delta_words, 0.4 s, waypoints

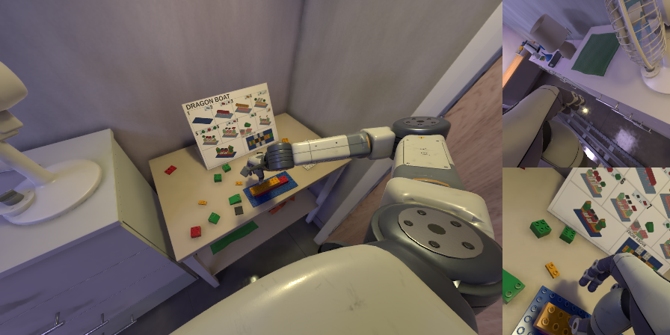R 19 525 419, 0 100 0, -47 0 88, 42, tips 15 18 124, 24 76 125, 6 76 125, -10 41 66, -21 39 59. L -344 79 41, -1 100 -6, 100 2 4, 96, tips 15 12 123, 21 -106 124, 4 -106 125, -13 -107 122, -28 -104 102. Base. Head -29 48. Camera 601, 0 74 67, 100 0 0

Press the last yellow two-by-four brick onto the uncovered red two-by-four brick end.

R up 4 open 1t500499501i500500500m500500500r500500500l500500499 L right 0 B500500500 E500500
